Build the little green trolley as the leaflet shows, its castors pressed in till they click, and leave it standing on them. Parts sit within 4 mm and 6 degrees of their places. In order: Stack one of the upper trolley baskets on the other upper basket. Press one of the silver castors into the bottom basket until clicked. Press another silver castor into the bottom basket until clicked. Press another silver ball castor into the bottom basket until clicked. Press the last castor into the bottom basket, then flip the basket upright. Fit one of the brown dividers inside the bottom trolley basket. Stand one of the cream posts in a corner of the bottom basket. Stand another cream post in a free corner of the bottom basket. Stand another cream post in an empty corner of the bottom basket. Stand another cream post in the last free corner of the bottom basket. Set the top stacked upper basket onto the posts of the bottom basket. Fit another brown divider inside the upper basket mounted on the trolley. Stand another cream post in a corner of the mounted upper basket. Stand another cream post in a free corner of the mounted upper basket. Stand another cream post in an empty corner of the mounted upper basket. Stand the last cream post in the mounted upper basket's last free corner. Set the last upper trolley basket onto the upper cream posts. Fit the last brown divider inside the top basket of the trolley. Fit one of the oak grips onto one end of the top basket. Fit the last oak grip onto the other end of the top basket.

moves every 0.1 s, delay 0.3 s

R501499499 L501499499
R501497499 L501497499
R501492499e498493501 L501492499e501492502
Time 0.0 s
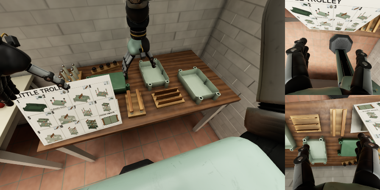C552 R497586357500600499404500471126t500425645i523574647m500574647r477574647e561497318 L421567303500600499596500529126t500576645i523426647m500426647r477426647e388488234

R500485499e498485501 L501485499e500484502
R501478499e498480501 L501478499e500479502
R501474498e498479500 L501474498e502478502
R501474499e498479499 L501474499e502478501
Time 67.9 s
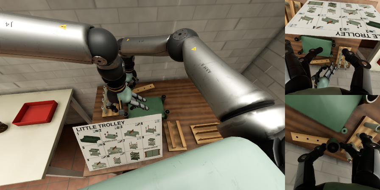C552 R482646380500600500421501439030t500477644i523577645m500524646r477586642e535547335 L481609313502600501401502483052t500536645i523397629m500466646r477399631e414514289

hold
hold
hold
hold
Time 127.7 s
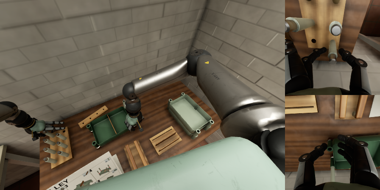C552 R491669319500600500415500447027t500477645i523522647m500522647r477521646e554565336 L343687310500600500414500450032t500526645i523399631m500476647r477400632e369569255

L501500499t500497500i500498498m500504500r500497497
Lt500495500m500505500
Lm500505500
Lt500495500m500505500
Lt500495500m500505500
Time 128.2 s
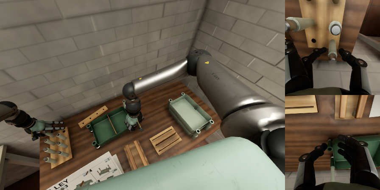C552 R491669319500600500415500447027t500477645i523522647m500522647r477521646e554565336 L343687310500600500414500449029t500525645i523400631m500478647r477401632e369569255

Lt500495500m500505500
Lt500499500m500502500
Lt500484493i500499499m500526487r500498498
Lt500469482i500502502m500546468r500501501
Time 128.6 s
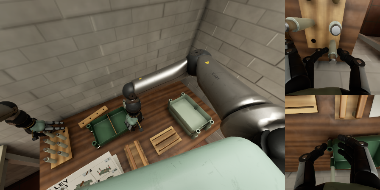C552 R491669319500600500415500447027t500477645i523522647m500522647r477521646e554565336 L343687310500600500414500450019t500519645i523400631m500483647r477401632e369569255

L502497499t500459472i500505504m500554451r500504503
L502487499t500461473i500507505m500553452r500505504
L501475499t500461473i500507505r500506504
L501463499t500462474i500507505m500554451r500506504
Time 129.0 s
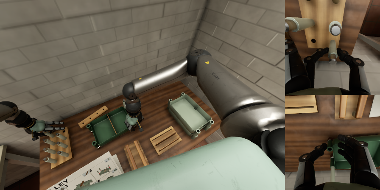C552 R491669319500600500415500447027t500477645i523522647m500522647r477521646e554565336 L343687310500600500414500450014t500517644i523403634m500485646r477403634e369569255

L502455499i500507504r500505503
L502450499i500506504r500506504e493473491
L502450499r500506504e495474492
L502452499i500504502r500505503e496477493
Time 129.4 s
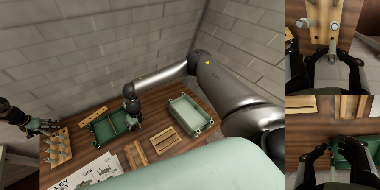C552 R491669319500600500415500447027t500477645i523522647m500522647r477521646e554565336 L343672310500600500414500450014t500516643i523411640m500485646r477410639e365561249

L502456499i500501501r500502501
L502464499
L501476498i500501500r500501500
L501486500t500462475i500497498
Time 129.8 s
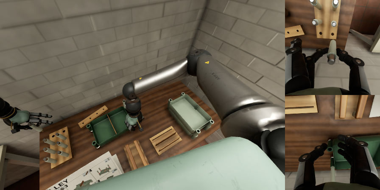C552 R491668319500600500415500447027t500477645i523522647m500522647r477521646e554565336 L343651310500600500414500450014t500516643i523416643m500485646r477416643e362550244

L501494500i500497498r500502501
Li500501500r500503501
Li500501501r500503502
Li500502501r500503501
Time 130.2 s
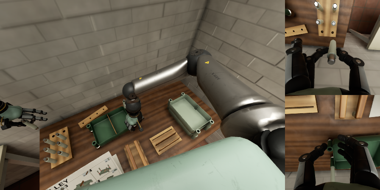C552 R491668319500600500415500447027t500477645i523522647m500522647r477521646e554565336 L343645310500600500414500450014t500516643i523413641m500485646r477418643e362547243

hold
L502499499i500499499
Li500501500r500501500
L502499499
Li500503501
Li500504502
hold
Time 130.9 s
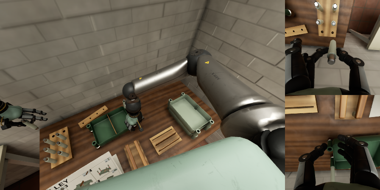C552 R491668319500600500415500447027t500477645i523522647m500522647r477521646e554565336 L343645310500600500414500450014t500516643i523418643m500485646r477422645e362547243

Li500504502 B498496503
B491486511
B482474521
B474463530
B472459533
B474461530
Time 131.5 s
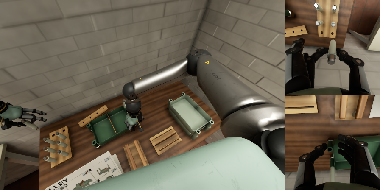C553 R492669318501600499415500447027t500477645i523522647m500522647r477521646e558564335 L345646309501600499414500450014t500516643i523422645m500485646r477422645e366547239

B479470524
B488482515
hold
hold
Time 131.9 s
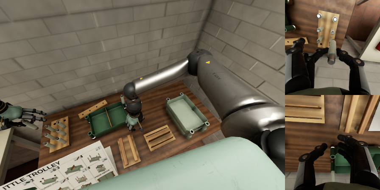C552 R490668320500600500415500447027t500477645i523522647m500522647r477521646e552565338 L342644311499600500414500450014t500516643i523422645m500485646r477422645e360548244

hold
hold
hold
hold
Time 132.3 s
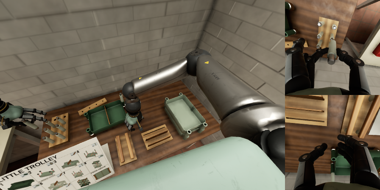C553 R491669319501600499415500447027t500477645i523522647m500522647r477521646e554565336 L343646310500600500414500450014t500516643i523422645m500485646r477422645e363547243

hold
hold
hold
hold
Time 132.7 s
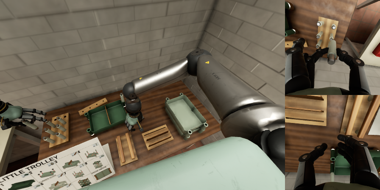C552 R491668319500600500415500447027t500477645i523522647m500522647r477521646e554565337 L343645310500600500414500450014t500516643i523422645m500485646r477422645e362547243

L503487499
L506479501
L518487509
L530501518
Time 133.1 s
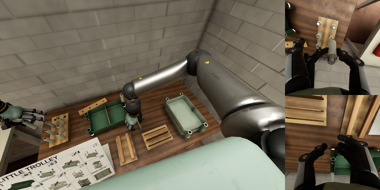C552 R491668319500600500415500447027t500477645i523522647m500522647r477521646e555565336 L343645310500600500414500450014t500516643i523422645m500485646r477422645e362547242

L538509524
L539511525500499500500
L539511524
L539511524e513504528
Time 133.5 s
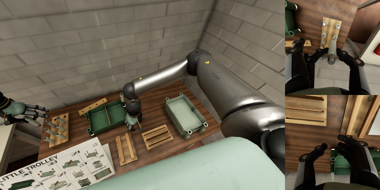C552 R491668319500600500415500447027t500477645i523522647m500522647r477521646e554565337 L354643317500600500414500450014t500516643i523422645m500485646r477422645e364547248

L540511523
L541511524
L539511524500499500500
L539511524t500463476m500554450
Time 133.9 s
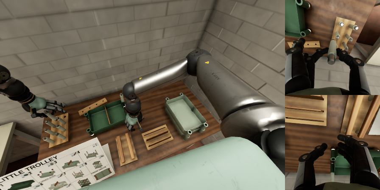C552 R491668319500600500415500447027t500477645i523522647m500522647r477521646e554565336 L369648327500600500414500449014t500516643i523422645m500485646r477422645e370549260

L538511523
L535510521501500500500
L528508517
L520505511e516503517
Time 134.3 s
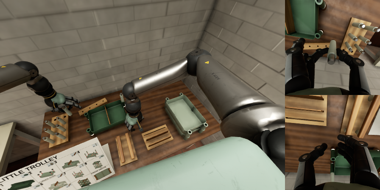C552 R491668319500600500415500447027t500477645i523522647m500522647r477521646e554565336 L388654339500600499415500448014t500516643i523422645m500485646r477422645e378553272

L511502506
hold
hold
hold
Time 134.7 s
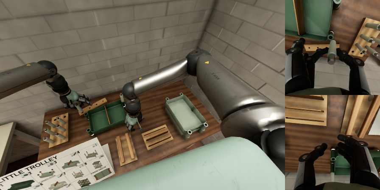C552 R490668319500600500415500447027t500477645i523522647m500522647r477521646e554565336 L397657345500600500415500448014t500516643i523422645m500485646r477422645e384555278

hold
hold
hold
L500498498
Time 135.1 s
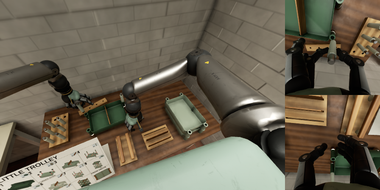C552 R490668319500600500415500447027t500477645i523522647m500522647r477521646e554565336 L397657345500600500415500448014t500516643i523422645m500485646r477422645e384555278

hold
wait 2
L503506498501500498500
L503513497502500497500
L502515497502500497500
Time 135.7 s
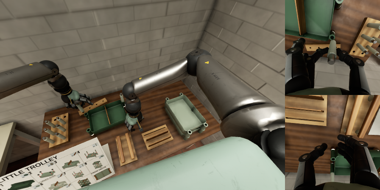C552 R491668319500600500415500447027t500477645i523522647m500522647r477521646e554565336 L396657345500600500415500448014t500516643i523422645m500485646r477422645e384555278

L501512499
L501510500
L501509499
L501508499
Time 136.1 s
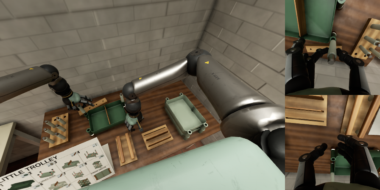C552 R491668319500600500415500447027t500477645i523522647m500522647r477521646e554565336 L397663344504600502415505448014t500516643i523422645m500485646r477422645e383559276

L501508499
L501508499
L501508499
hold
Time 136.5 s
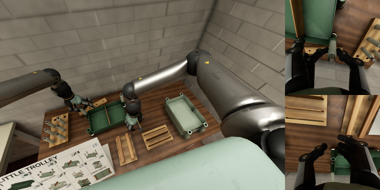C552 R490668319500600500415500447027t500477645i523522647m500522647r477521646e554565336 L397667345504600502415505448014t500516643i523422645m500485646r477422645e383561277

L501503498
hold
hold
Lt500479490m500535480
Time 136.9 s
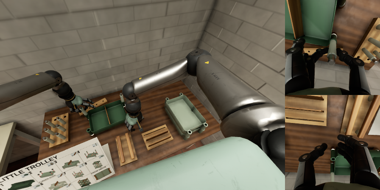C552 R490668319500600500415500447027t500477645i523522647m500522647r477521646e554565337 L397669345504600503415505448014t500516643i523422645m500485646r477422645e384562278

L501502498t500501500m500501500
Lm500500501
Lm500501500
Lt500500499m500501500
Lt500501500m500500499
L501498499t500505500i500498499m500496499r500498499
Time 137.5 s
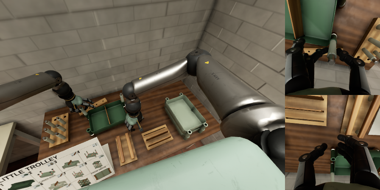C552 R490668319500600500415500447027t500477645i523522647m500522647r477521646e554565336 L397670345504600502415505448018t500518644i523422645m500482647r477422645e384563277

L501496499t500511501i500487493m500490499r500488494
L501486499t500511501i500486492r500483491
L501474499t500506501i500486492m500494500r500486492
L500462497i500487491r500487491
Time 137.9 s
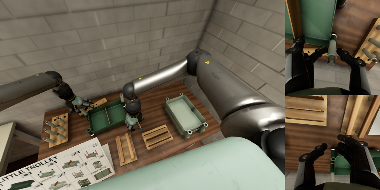C552 R490668319500600500415500447027t500477645i523522647m500522647r477521646e554565336 L397669344504600502415505448031t500525644i523415642m500476646r477415642e384562277

L498454494500502500500i500490492m500500501r500491493e492474493
L492451488500506501500i500493494r500493494e489471488
L485456482499509501500e489470486
L477468472499513501500e484472477
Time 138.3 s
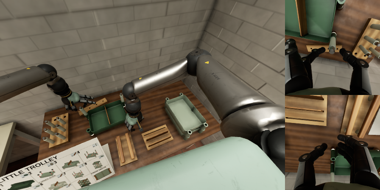C552 R491669319500600500415500447027t500477645i523522647m500522647r477521646e554565336 L396655344504600503414505449039t500529645i523401632m500473646r477401632e380554274

L471481465499517501500i500497497r500497498e481481471
L468495461499519501500
L467505460499520501500i500497497r500498498
L468515461499520501500
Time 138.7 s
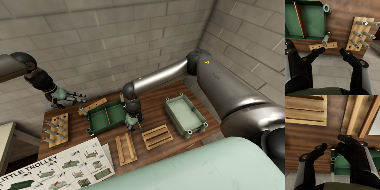C552 R490668319500600500415500447027t500477645i523522647m500522647r477521646e554565336 L386640333503600502406503467038t500529645i523399631m500473647r477399631e372542262

L471522464499518501500
L475531469499516502500
L479537474500514502500
L485542481500510501500
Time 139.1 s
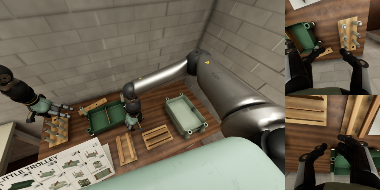C552 R491668319500600500415500447027t500477645i523522647m500522647r477521646e554565336 L373646316502600500400502496038t500529645i523400631m500473647r477397629e364544248

L491543487500506501500
L495537493
L499527497500501500500
L501514499
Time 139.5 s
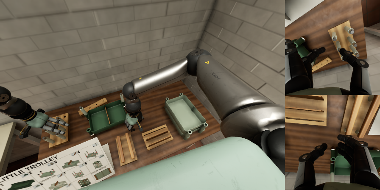C552 R491668319500600500415500447027t500477645i523522647m500522647r477521646e554565337 L365664308500600499401500512038t500529645i523400631m500473647r477397629e363552245

hold
hold
hold
L501499499
